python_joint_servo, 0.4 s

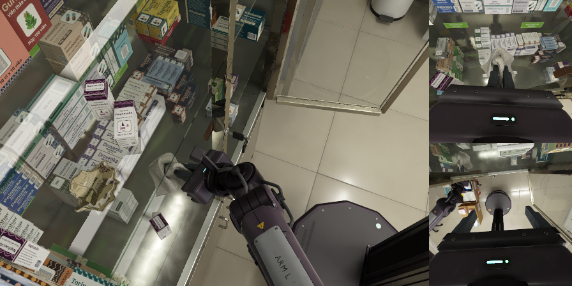R joints 155 7 -132 83 -77 66 148, 476 -84 521, 0 0 -100, 0 -100 0, 110. L joints 60 50 -99 97 -3 -38 -89, 605 168 81, 76 -14 -64, -18 -98 0, 9. Torso joints 902. Camera 409 448 833, 18 -44 -88, -92 -38 0
right.servo_j([2.708, 0.129, -2.302, 1.456, -1.346, 1.156, 2.583])
right.gripper.move(0.110)
left.servo_j([1.054, 0.868, -1.730, 1.686, -0.054, -0.668, -1.549])
left.gripper.move(0.009)
torso.move(0.902)

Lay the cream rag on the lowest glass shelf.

right.servo_j([2.707, 0.129, -2.303, 1.454, -1.345, 1.156, 2.582])
left.servo_j([1.105, 1.022, -1.625, 2.023, -0.325, -0.834, -1.402])
left.gripper.move(0.005)
